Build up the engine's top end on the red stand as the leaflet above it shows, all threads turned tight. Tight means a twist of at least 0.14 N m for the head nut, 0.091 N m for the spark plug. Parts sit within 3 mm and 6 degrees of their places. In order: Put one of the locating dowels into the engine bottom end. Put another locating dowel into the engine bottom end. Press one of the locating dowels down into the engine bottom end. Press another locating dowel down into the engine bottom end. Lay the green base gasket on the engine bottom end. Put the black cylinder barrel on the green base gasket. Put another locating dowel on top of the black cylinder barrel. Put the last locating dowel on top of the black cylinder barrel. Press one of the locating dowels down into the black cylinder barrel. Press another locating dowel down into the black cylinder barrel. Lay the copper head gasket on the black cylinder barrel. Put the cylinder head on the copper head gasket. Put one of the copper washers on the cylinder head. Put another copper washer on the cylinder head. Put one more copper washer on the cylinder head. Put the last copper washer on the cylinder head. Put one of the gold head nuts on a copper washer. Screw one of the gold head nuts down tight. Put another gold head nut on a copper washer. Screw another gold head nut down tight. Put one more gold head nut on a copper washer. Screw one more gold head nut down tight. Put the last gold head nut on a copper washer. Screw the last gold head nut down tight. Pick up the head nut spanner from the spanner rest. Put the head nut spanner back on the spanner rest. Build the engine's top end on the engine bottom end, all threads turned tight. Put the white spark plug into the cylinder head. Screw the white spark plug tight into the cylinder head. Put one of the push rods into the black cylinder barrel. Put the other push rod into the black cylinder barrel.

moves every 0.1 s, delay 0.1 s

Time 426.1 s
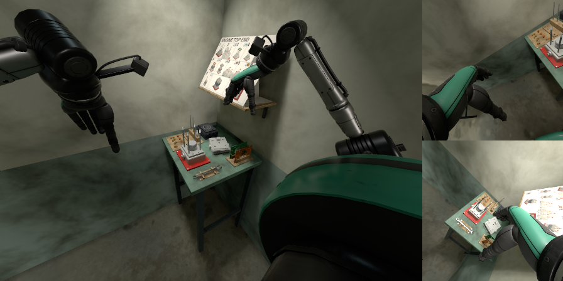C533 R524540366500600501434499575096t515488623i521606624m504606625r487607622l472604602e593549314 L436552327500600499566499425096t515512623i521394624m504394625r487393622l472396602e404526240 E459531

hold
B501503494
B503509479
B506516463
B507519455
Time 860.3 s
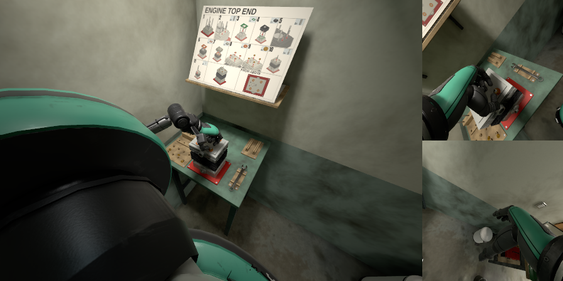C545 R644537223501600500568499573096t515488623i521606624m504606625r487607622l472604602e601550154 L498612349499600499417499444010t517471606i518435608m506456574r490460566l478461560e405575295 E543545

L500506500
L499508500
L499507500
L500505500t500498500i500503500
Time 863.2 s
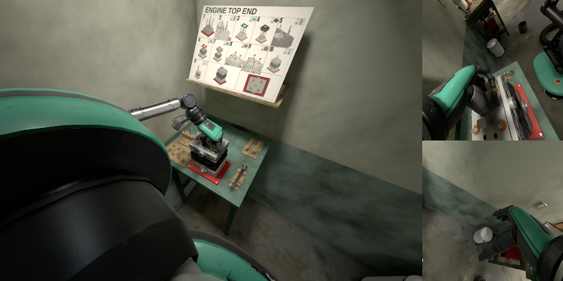C545 R644536223501600500568499573096t515488623i521606624m504606625r487607622l472604602e601550154 L499615348500600500410500544001t519467607i526445608m507456568r490459560l478460555e411562315 E543545

L503501500500507500500
L503501501500504501500t502484490i503514491m500500499r500499499l501499499
hold
Lt501482489i503515490
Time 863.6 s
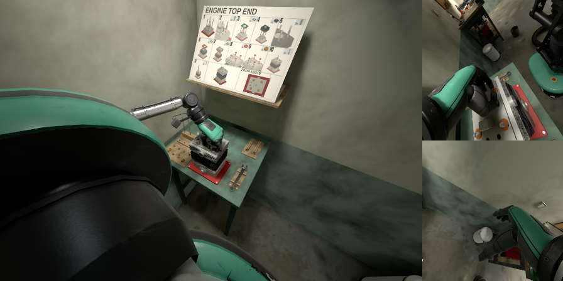C545 R644536223501600500568499573096t515488623i521606624m504606625r487607622l472604602e601550154 L499615348500600500415500553002t518467607i518443608m507456567r490459560l478460555e413562317 E543545

hold
Lt501481488i503516489m500499499r500500499
hold
Lt501480487i503517488l500500499
hold
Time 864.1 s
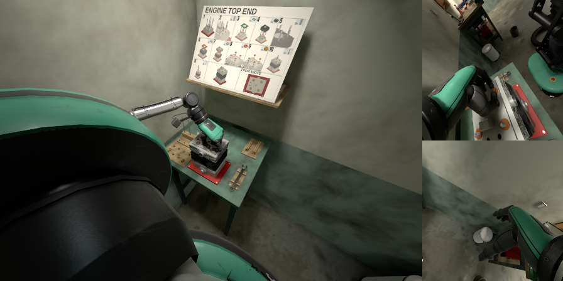C545 R644536223501600500568499573096t515488623i521606624m504606625r487607622l472604602e601550154 L499615348499600500415500553002t518467607i519444608m507455566r490458559l478459553e413562317 E543545

Lt501479486i503518487m500500499
L503502500500502500500
L503502500500505500500t502478485i504519487r500499499
L502502499500506500500
L502502499500506500500t501477484i504520486l500500499
L503502499500505500500
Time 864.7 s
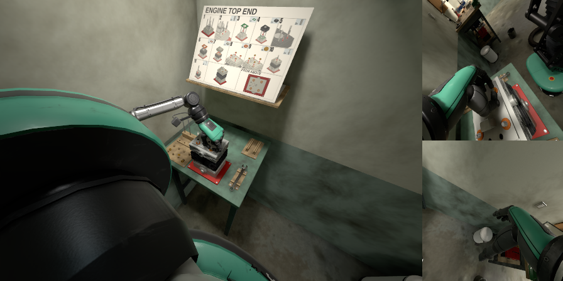C545 R644536223501600500568499573096t515488623i521606624m504606625r487607622l472604602e601550154 L499615348500600500418500557002t519467607i518443608m507455565r490458558l478459553e414563318 E543545

L503502499500505500500t502476483i505521485m500500499r500500499
L502502499500506500500
L502502499500506501500t501475481i505521483
L502502499500506501500
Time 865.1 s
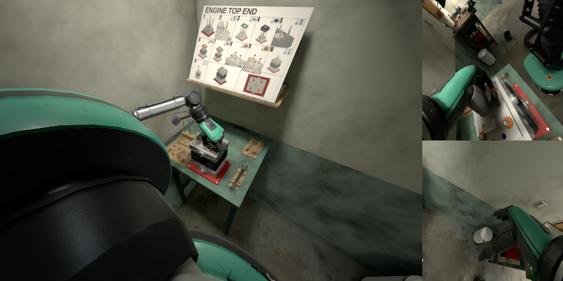C545 R644536223501600500568499573096t515488623i521606624m504606625r487607622l472604602e601550154 L499615348500600500422500563002t520467607i518443608m507455564r490458557l478459552e415563319 E543545

L502502499500506500500t501474480i506523482m500500499l500499499
L502502499500506500500
L502502498500506500500t501473479i506524481r500499499
L502503498499505501500
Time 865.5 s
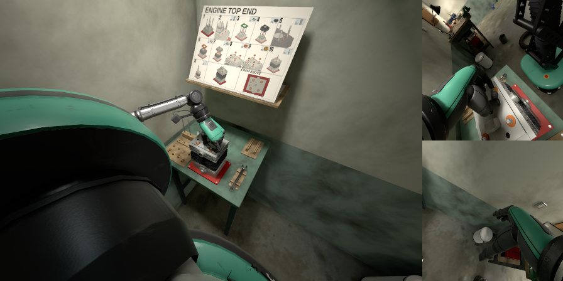C545 R644537223501600500568499573096t515488623i521606624m504606625r487607622l472604602e601550154 L499615348500600500428500569002t520467608i518443609m507455563r490458557l478458551e417564320 E543545

L502503498499505501500
L502503498500506500500
L502503498500506500500
hold
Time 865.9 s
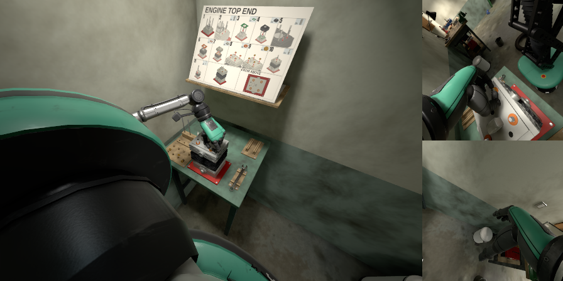C545 R644537223501600500568499573096t515488623i521606624m504606625r487607622l472604602e601550154 L499614348500600500433500574002t521467608i518443609m507455563r490457556l478458551e419565321 E543545

hold
Lt499473478i506524480
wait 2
L500503500
L499503501t499478485i504520486
Lt499492496i502508496
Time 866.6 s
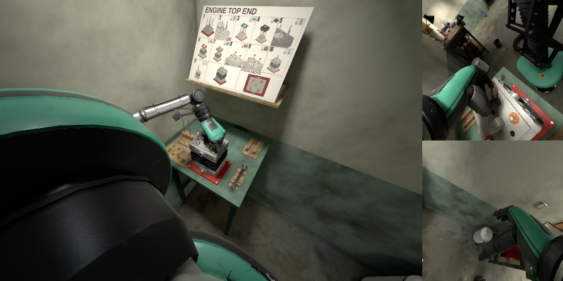C545 R644537223501600500568499573096t515488623i521606624m504606625r487607622l472604602e601550154 L499614348500600499435501576002t522466608i518443609m507455563r490457556l478458551e419566321 E543545

L499503501t500501500i500501500
Lt500502500i500499500
Lt500503500i499498500
Lt500503500i499497500
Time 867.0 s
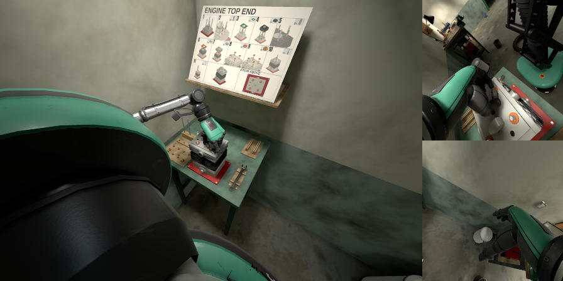C545 R644537223501600500568499573096t515488623i521606624m504606625r487607622l472604602e601550154 L498615348500600499435501576003t522467607i518442609m507455563r490457556l478458551e419566321 E543545

Lt499505500i499493500m500500502r500501501l500501501
Lt498502499i499493499m500501506r500500503l500500503
Lt497501499i499494499m500501507r500501504l500501504
Lt497499499i500499499m499501507l501503504
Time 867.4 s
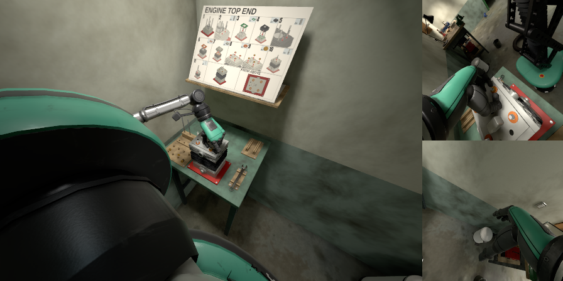C545 R644537223501600500568499573096t515488623i521606624m504606625r487607622l472604602e601550154 L498615348500600499435500576011t521472607i517435608m507456566r490457558l478459552e419566321 E543545

L500499500500499500500t498499500i500501500r500503504l501502504
L500499500500490500500i500502500m500500503r500502504l501501504
L500500500500479500500r500501505
L499500500500466500500r500500502e476497480
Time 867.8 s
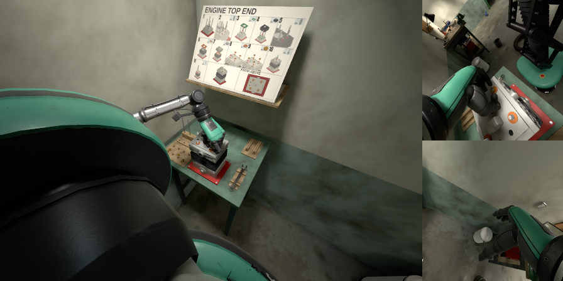C545 R644537223501600500568499573096t515488623i521606624m504606625r487607622l472604602e601550154 L498615348500600499432500573010t518471607i517435608m506457573r490460563l478461558e418565320 E543545

L498500500500457500500r500500502e474506470
L498500500500451500500
L498500501500449500500
L498500500500449500500e486516463
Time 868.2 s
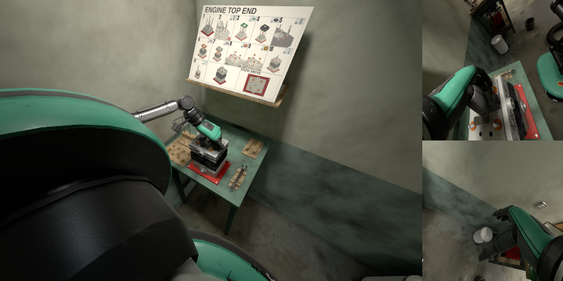C545 R644536223501600500568499573096t515488623i521606624m504606625r487607622l472604602e601550154 L498615348499600499403499525010t518471607i518435608m506457574r490460566l479461559e408566310 E543545

L499500500500450500500
L500499500501458500500
L500499500501468500500t499498500i500502500
L500500499500482500500t500495500i501505500
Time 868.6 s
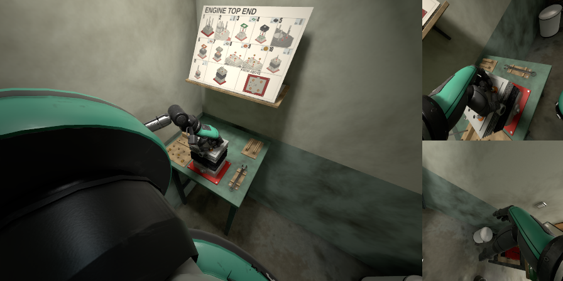C545 R644537223501600500568499573096t515488623i521606624m504606625r487607622l472604602e601550154 L498615349500600500409499458010t518471607i518435608m506457574r490460566l479461559e404572297 E543545

L500500500500493500500
Li500505500
Lt500499500i500505500
Lt500503499i501505500
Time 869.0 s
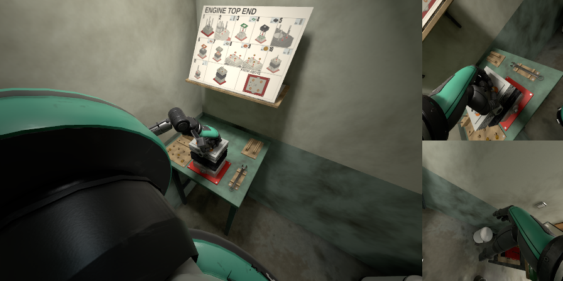C545 R644537223501600500568499573096t515488623i521606624m504606625r487607622l472604602e601550154 L497615349500600500417500444003t518467607i518440608m507457574r490460566l479461559e404575294 E543545

Lt500498498i501503498r500500499
Lt501487492i502512491m500500498r500500497l500499498
Lt503477486i505520484m500500497l501500497
Lt503475484i505522482m500500497r500500497l501500497
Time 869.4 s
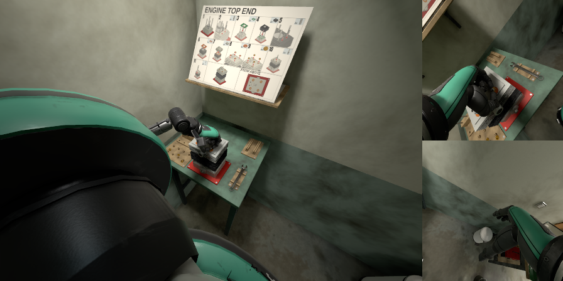C545 R644537223501600500568499573096t515488623i521606624m504606625r487607622l472604602e601550154 L497615349499600500417500444002t518466606i518443607m507457573r490460565l479461559e404575294 E543545

Li506524481m500500497r500500497l501499498
Lt504474483i506525481m500500497r500500497l500500498
L501501500m500500497r500500497l500500498
Li506525480m500500497r500500497l500500498
